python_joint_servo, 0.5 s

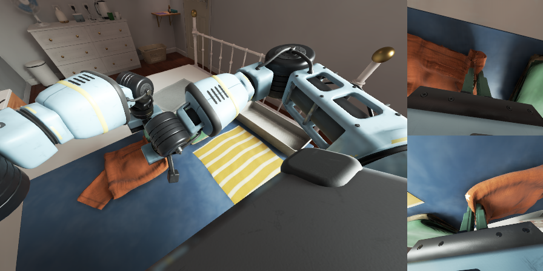R joints 127 27 -104 120 -120 74 -84, 498 -56 836, 45 10 -89, -7 99 8, 6. L joints 126 -8 -104 50 -83 84 63, 602 -44 832, 4 9 -100, 9 -99 -8, 8. Torso joints 333. Base. Head -31 49. Camera 205 -41 1231, 56 -34 -75, -52 -85 0
right.servo_j([2.220, 0.474, -1.809, 2.086, -2.087, 1.299, -1.466])
right.gripper.move(0.006)
left.servo_j([2.194, -0.140, -1.808, 0.873, -1.444, 1.474, 1.092])
left.gripper.move(0.008)
torso.move(0.333)
base.move(0.000, 0.000, 0.000)
head.move(-0.549, 0.850)

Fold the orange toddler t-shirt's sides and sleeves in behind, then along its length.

right.servo_j([2.216, 0.478, -1.819, 2.092, -2.103, 1.303, -1.464])
right.gripper.move(0.004)
left.servo_j([2.182, -0.157, -1.811, 0.846, -1.448, 1.467, 1.083])
left.gripper.move(0.006)
head.move(-0.547, 0.849)
